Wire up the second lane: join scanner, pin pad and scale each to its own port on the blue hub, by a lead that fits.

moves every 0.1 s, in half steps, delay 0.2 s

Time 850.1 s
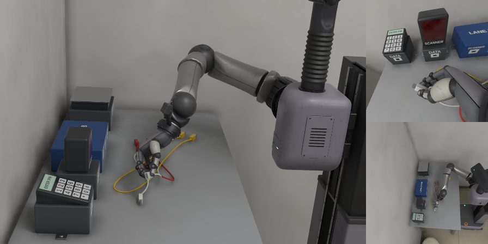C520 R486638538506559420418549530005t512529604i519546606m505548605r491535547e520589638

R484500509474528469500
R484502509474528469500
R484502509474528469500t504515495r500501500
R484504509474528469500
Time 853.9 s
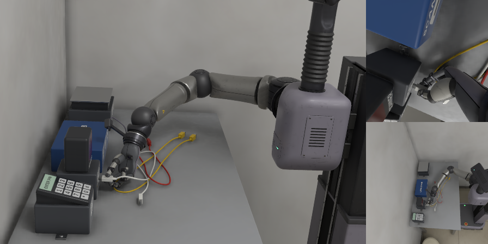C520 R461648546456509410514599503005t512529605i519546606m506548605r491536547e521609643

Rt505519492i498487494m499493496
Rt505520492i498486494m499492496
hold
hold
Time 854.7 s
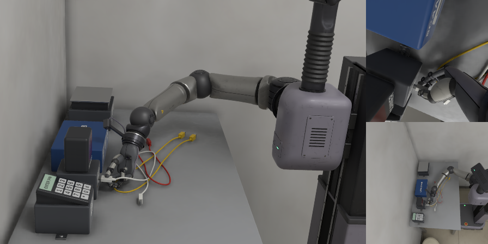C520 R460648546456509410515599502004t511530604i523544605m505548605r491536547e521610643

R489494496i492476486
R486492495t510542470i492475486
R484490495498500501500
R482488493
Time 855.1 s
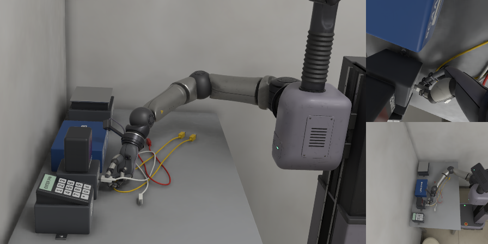C520 R460648546455507411516599500002t509532603i521545606m505549605r491536547e521610643

R482488493t512542470i492474485m498476485
hold
hold
hold
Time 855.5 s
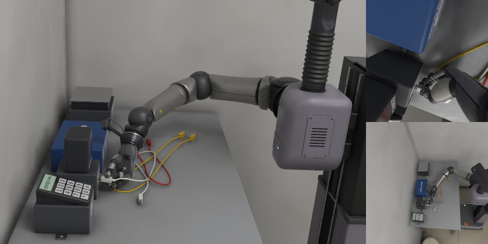C520 R460648546456508411517599500002t508533603i521545606m505549605r491536547e520610643

hold
R484486492499502496500
R481484492502502489500
R478482491502502489500
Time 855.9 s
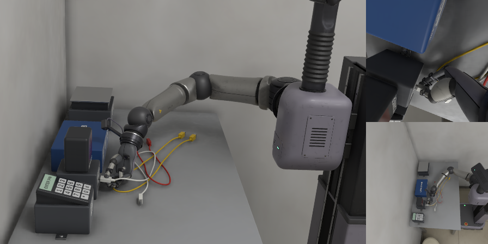C520 R459648546456508411517598500002t508533603i521546606m505550605r491536547e520610642

R476482491
R473484490
R470484490
hold
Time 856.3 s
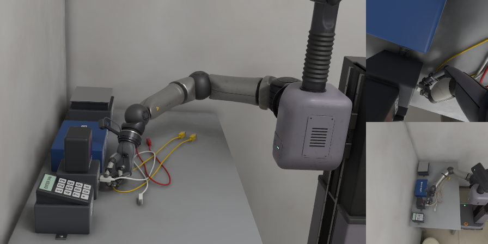C520 R459647546457512411524597502002t508534603i521546606m505550606r491536547e519610640

hold
R483488490
R490490493
R494492495
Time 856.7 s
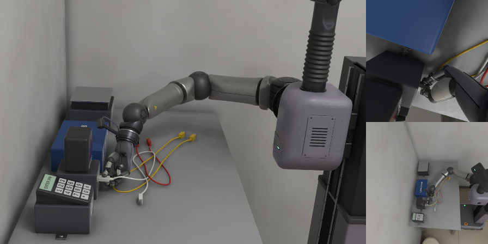C520 R458647546457513411525597502002t508534603i521547607m505551606r491536547e519610640

R499496496
R503498498498502504500
R507498500
R507498500
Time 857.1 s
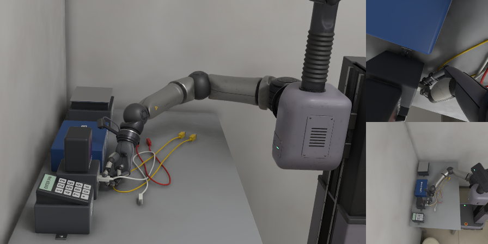C520 R458647546456512411524597501002t509534603i521547607m505550606r491536547e519610641

R506498498
hold
hold
Rt505524489i496485494m499486494
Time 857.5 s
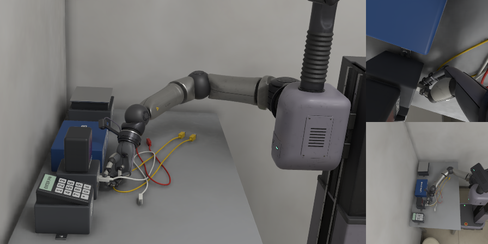C520 R458647546455511411523597500002t510533603i521546607m506550606r491536547e520610642

Rt499500500i500499500m500499500
Rt500499500i499502500m500501500
Rt499498500i497503500m499503500
Rt500498499i499504499m499503499
Rt501494500i499511500m500507499r500499502
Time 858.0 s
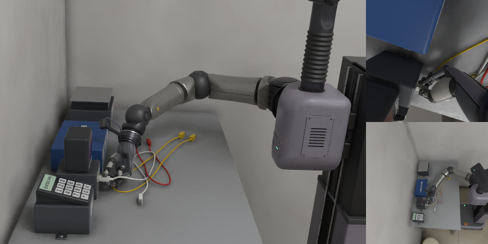C520 R459647546455511411523597500006t510531604i523548607m506551607r491536547e520610642

Rt502494500i499508498m500505499r500498505
Rt502495501i499504499m500502500r500498506
Ri499499499m500498500r500499505
Rt501499501m500497500r500499504
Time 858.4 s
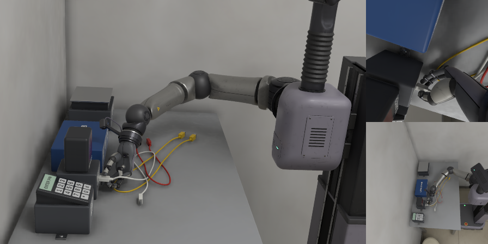C520 R459647546455511411523597500019t511525604i521557606m506557605r491535550e520609642

hold
Ri500499500
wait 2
R503498498503498508500
R503500498505498516500
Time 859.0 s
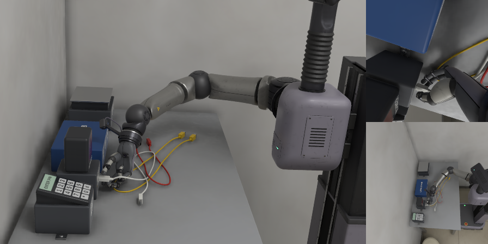C520 R459647546455511411523597500018t512524605i520555605m505554605r491533555e520609642

R503500498507496522500
R503500498505496524500
R503500498505496524500
R502500499507496522500m500501500
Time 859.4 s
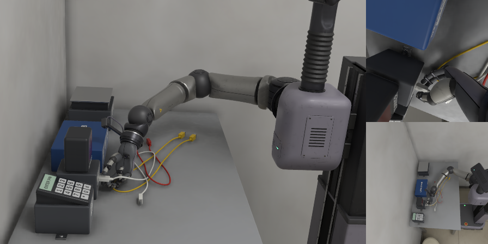C520 R459647546456509411514599503018t512524605i520555605m505554605r491533555e520609642

R502500499505498516500m500502500
R502502499
hold
Rm500503501
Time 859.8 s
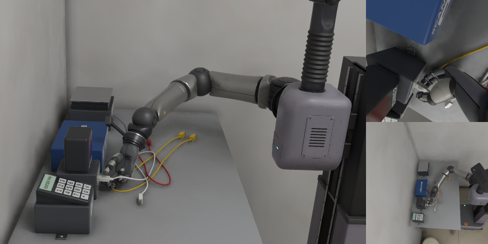C520 R460647546457507410503600506017t512524605i520555605m505553605r491533555e520607643

hold
Rm500504501
Rt501507500i500495500m500496500
R499502498m500495500
R497502500i500495500
Rt500506500i500494500m500495500
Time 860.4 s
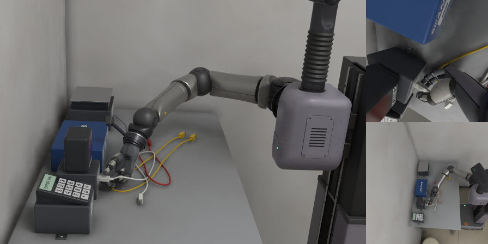C520 R460647546456507410502600507013t512526605i520553605m505552605r491533555e520607643

Rt500501500i500494500m501500500
Rt500505498i499497499m500497499
Rt501515495i498493497m500492497r500501499
Rt502522492i497490496m499489496r500500497
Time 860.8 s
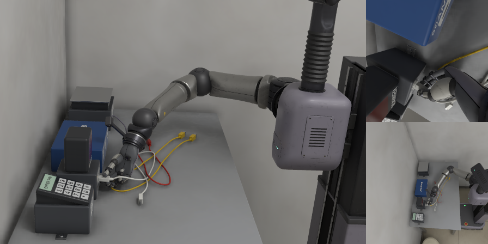C520 R459647546456507410503600507007t512529606i521549606m505550606r491533555e520607643

Rt503525490i498488495m499488494
R500496497t506536480i496481492m498482490r500500498
R496496495t508545467i495475486m498476484r500500498
Rr500500498
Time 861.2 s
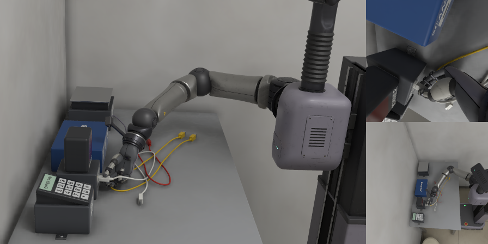C520 R459647546456507410502600506004t512531605i520548606m505548606r491534553e520607643

R494494495r500500498
R494494495r500500498
R492494493r500501498
R491494494
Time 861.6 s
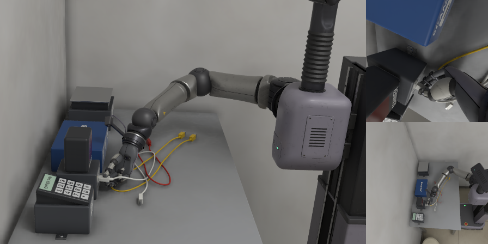C520 R459647546457507410503600507003t511533604i520548606m505548606r491534550e520607643

R490492493
Rr500501498
R490492493500500503500
hold
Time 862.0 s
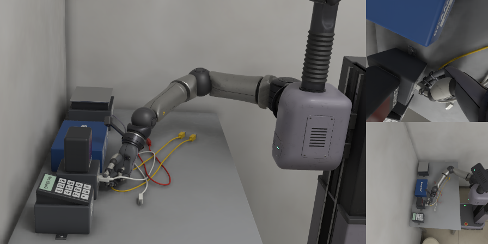C520 R459647546457507410503600507003t511533604i520548606m505549606r491535549e520607643

R490494493
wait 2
R487492492
R484492492
R481492492
hold
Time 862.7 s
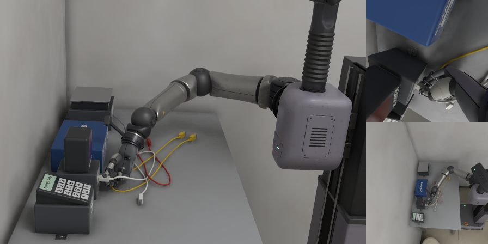C520 R459647546457508410503600507003t511533604i520549606m505549606r491535547e520607642

R484492492
R490494493
R491496494
R494498495
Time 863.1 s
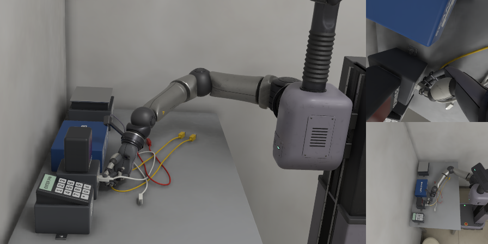C520 R459647546457508410503600507003t511533604i520549606m505549606r491535547e520608642

R498500497
R503500498
hold
hold
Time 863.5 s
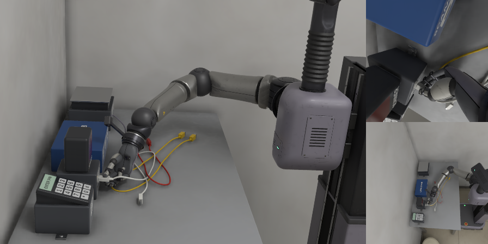C520 R459647546457507410502600507003t511533604i520548606m505548606r491535547e520607643

R500500497
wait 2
Rt508541472i495477488m498478486r500501500
R498498497t504524487i498488494m499489493r500499503
R498496497504500499500t502500498i499502499m500502498r500500506
R498496497508500501500t501491500i500507499m500507499
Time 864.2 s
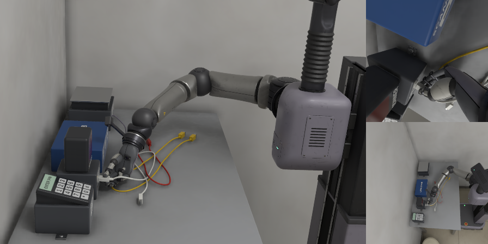C520 R459647546457507410502600507003t512532604i520548606m505549606r491536547e520607643

R500494500516500501500t501490500i500507500m500507500r500499505e496492491
R504496505521500502500t501490501i500506500m500507501r500499504
R508496511527500502500t500495501i500502501m500506501
R513494518532500503500t500499500m500505500
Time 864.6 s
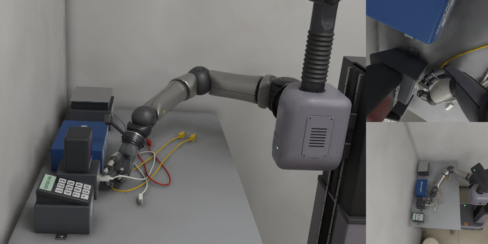C520 R459647546457513411502599514018t513524604i520556605m505553605r491534554e520606642

R520488523540500503500i500499500m500504500
R523484528544500502500
R523474528547500502500t500501500
R522470523545500503500m500498500
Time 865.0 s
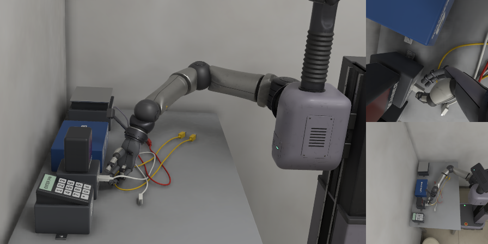C520 R461646549457528414501595530022t513523604i520556606m505558605r491534556e519602641

R516474515532500503500m500497500
R510486507518500501500
hold
hold
